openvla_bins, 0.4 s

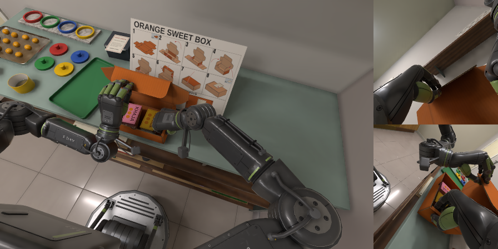R -80 27 646, -7 33 94, -96 -28 3, 4, tips 15 40 122, 18 58 124, 4 58 124, -12 59 121, -27 59 109. L -187 -123 568, 29 -82 49, -7 50 86, 0, tips 15 -38 125, 22 -53 126, 4 -54 127, -13 -52 122, -28 -51 109. Base. Camera 1510, 6 -46 -89

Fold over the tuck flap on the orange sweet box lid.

128 128 128 128 128 128 0 128 128 128 128 128 128 128 128 128 128 128 128 128 128 128 127 128 123 117 125 130 0 128 128 128 128 128 128 128 128 128 128 128 128 128 128 128 128 128 128
